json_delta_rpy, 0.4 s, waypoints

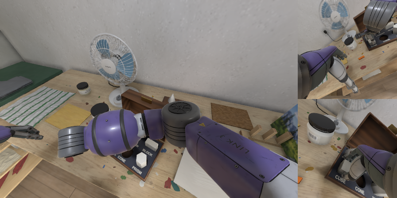R 380 161 190, 0 0 -100, 86 -51 0, 35, tips 14 22 124, 23 72 125, 7 72 125, -10 43 56. L 272 389 325, 0 0 -100, -96 29 0, 96, tips 15 12 123, 21 -106 124, 4 -106 125, -13 -107 122. Base. Head 0 43. Camera 141 0 672, 73 0 -68, 0 -100 0

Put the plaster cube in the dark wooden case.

{"right": {"rotation": {"roll": 0.0, "pitch": 0.1, "yaw": 0.0}, "grip": 0.43, "thumb": {"thumb_x": -0.1, "thumb_y": -3.7, "thumb_z": 0.3}, "index": {"index_x": 0.1, "index_y": 3.3, "index_z": 0.2}, "middle": {"middle_x": 0.1, "middle_y": 3.3, "middle_z": 0.2}, "ring": {"ring_x": 0.0, "ring_y": 0.1, "ring_z": 0.0}}, "left": {"position": {"x": 0.3, "y": 0.2, "z": -0.3}}, "base": {"forward": 0.1, "left": -0.2, "turn_left": 0.0}}
